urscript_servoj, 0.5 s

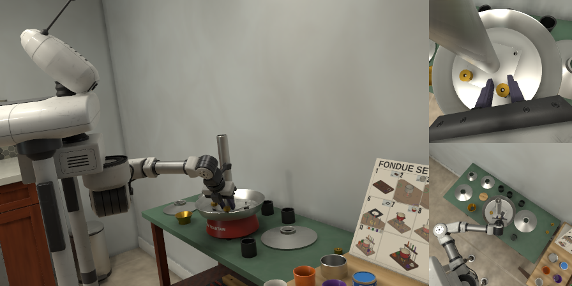R joints -94 89 90 131 125 91 -89, 632 274 118, 34 45 -83, 80 -61 0, 30. Torso joints 565. Base. Camera 344 -1228 652, 17 97 -19, 97 -19 -11
servoj([-1.6483, 1.5493, 1.5676, 2.2913, 2.1808, 1.5820, -1.5548])
rq_move(186)
set_torso([0.565])
set_base([0.000, 0.000, 0.0000])

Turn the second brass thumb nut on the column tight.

servoj([-1.6316, 1.5478, 1.5677, 2.3271, 2.1827, 1.6099, -1.5961])
set_base([0.000, 0.000, 0.0001])
